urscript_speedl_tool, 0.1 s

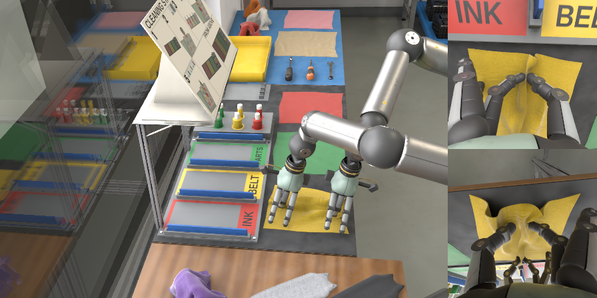R 264 1075 1167, -24 97 2, -16 -1 -99, 21, tips 0 -20 145, 23 97 135, 0 18 146, -23 102 130. L 109 1076 1201, -25 97 5, 20 0 98, 0, tips 0 16 146, 23 -87 141, 0 -2 147, -23 -78 145. Base. Camera 1097, -4 58 81, 100 7 0

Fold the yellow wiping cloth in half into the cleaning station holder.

speedl(in_tool([-0.012, 0.000, -0.046, 0.00, 0.00, 0.00]), a=5) # right
rq_move(186) # right
set_thumb([0.000, -0.027, 0.000]) # right
set_index([0.000, 0.008, -0.010]) # right
set_middle([0.000, 0.027, 0.000]) # right
set_ring([0.000, 0.000, 0.000]) # right
speedl(in_tool([0.000, 0.000, 0.000, 0.00, 0.00, 0.00]), a=5) # left
rq_move(254) # left
set_thumb([0.000, 0.000, 0.000]) # left
set_index([0.000, 0.000, 0.000]) # left
set_middle([0.000, 0.000, 0.000]) # left
set_ring([0.000, 0.000, 0.000]) # left
set_base([0.000, 0.000, 0.00])
